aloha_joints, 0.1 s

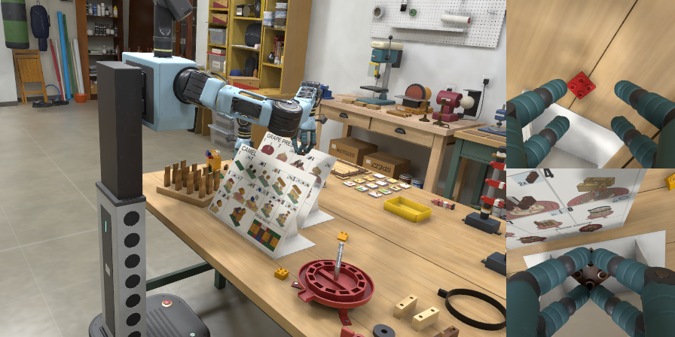R joints 67 58 -62 101 80 -100 139, 483 -290 1068, -1 0 -100, -18 -98 0, 0, tips 20 -7 130, 19 8 130, -19 7 129, -19 -8 130. L joints 69 25 -95 74 75 -72 -97, 511 118 873, -1 0 -100, 86 52 -1, 38, tips 18 27 131, 19 -27 131, -19 -27 131, -19 27 131. Torso joints 807. Base. Camera -590 -1370 1501, 58 74 -33, 80 -60 7
[1.196, 0.438, -1.653, 1.286, 1.304, -1.253, -1.692, 0.34, 0.018, 0.027, 0.131, 0.019, -0.027, 0.131, -0.019, -0.027, 0.131, -0.019, 0.027, 0.131, 1.167, 1.016, -1.083, 1.755, 1.394, -1.747, 2.427, 0.00, 0.020, -0.007, 0.130, 0.019, 0.008, 0.130, -0.019, 0.007, 0.129, -0.019, -0.008, 0.130, 0.807, 0.000, 0.000, 0.000]

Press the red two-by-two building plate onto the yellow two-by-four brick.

[1.165, 0.384, -1.667, 1.208, 1.286, -1.216, -1.787, 0.34, 0.018, 0.028, 0.131, 0.019, -0.027, 0.132, -0.019, -0.027, 0.131, -0.019, 0.027, 0.131, 1.153, 0.958, -1.104, 1.702, 1.339, -1.711, 2.429, 0.00, 0.019, 0.002, 0.125, 0.019, -0.009, 0.121, -0.019, -0.008, 0.121, -0.019, 0.009, 0.121, 0.807, 0.000, 0.000, 0.000]
